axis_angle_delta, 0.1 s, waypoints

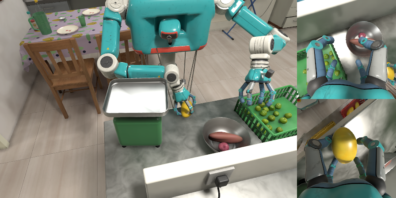R 411 48 30, 19 37 -91, 89 32 31, 72, tips 0 -48 123, 39 0 123, 0 38 123, -43 0 123. L 553 270 196, 60 -12 -79, 43 -79 44, 78, tips 0 46 123, 46 0 123, 0 -46 123, -46 0 123. Camera 1051 -139 727, -72 0 -69, 5 100 -6

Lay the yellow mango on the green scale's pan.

right position: 0.0 0.0 0.0; rotation: 0.96 -0.25 -0.09 0.6; gripper: 8.4; thumb: 0.0 -0.1 0.0; index: 0.8 0.0 0.0; middle: 0.0 1.0 0.0; ring: -0.5 0.0 0.0
left position: 0.1 -0.1 -0.1; gripper: 7.9; index: 0.0 0.0 0.0; middle: 0.0 0.0 0.0; ring: 0.0 0.0 -0.1
